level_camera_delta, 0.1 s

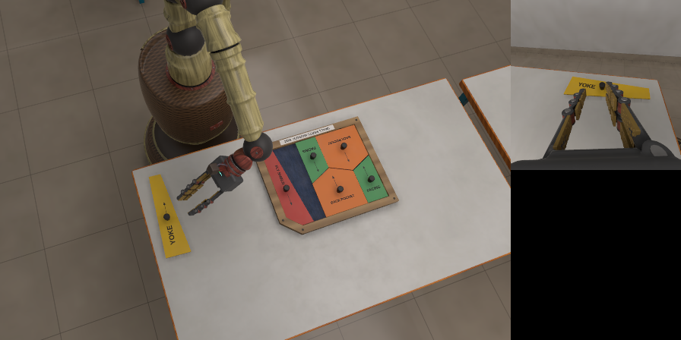R -122 1245 379, -69 60 -41, -51 0 86, 42. Base. Camera 1346, 5 93 36, 100 -6 0

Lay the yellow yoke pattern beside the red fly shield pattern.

R458513492500501500500 B500500500
